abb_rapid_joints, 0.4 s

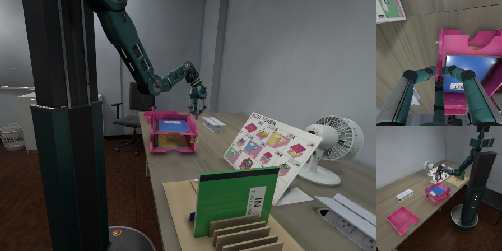R joints -73 28 87 -33 -93 -113, 269 464 987, -5 17 -99, -100 -2 5, 11, tips 0 -14 153, 11 6 151, -13 7 153. Torso joints 789. Base. Camera 584 -561 1211, -32 91 -27, 94 35 7
MoveAbsJ [-73.1,28.2,86.8,-32.6,-92.9,-112.5], vmax, fine, tool0;
g_MoveTo 10.9;
Set_thumb [0.0,-13.7,153.2];
Set_index [11.1,6.4,151.2];
Set_middle [-12.8,7.4,152.5];
Set_torso [788.7];
Set_base [0.0,0.0,0.0];

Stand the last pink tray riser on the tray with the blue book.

MoveAbsJ [-73.1,27.9,86.1,-32.6,-92.2,-111.9], vmax, fine, tool0;
g_MoveTo 0.0;
Set_thumb [0.0,1.3,145.6];
Set_index [-0.2,-0.1,144.9];
Set_middle [-5.0,2.8,148.7];
